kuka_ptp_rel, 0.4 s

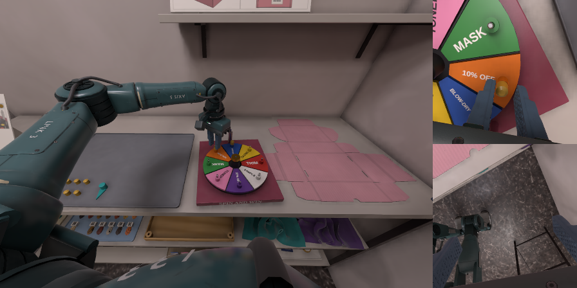R joints -6 108 18 114 -69 93 -152, 353 -398 1052, 0 0 -100, 0 -100 0, 110. L joints 96 31 -97 84 -85 86 26, 524 147 938, 0 0 -100, 44 90 0, 24. Torso joints 362. Base. Head 16 40. Camera 111 23 1299, 74 21 -64, 27 -96 0

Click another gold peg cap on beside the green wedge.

R: PTP_REL {A1 -0.03, A2 -0.01, A3 -0.01, A4 -0.05, A5 -0.01, A6 -0.01, A7 -0.05}
L: PTP_REL {A1 2.02, A2 14.20, A3 0.54, A4 12.59, A5 -0.01, A6 1.99, A7 -1.51}
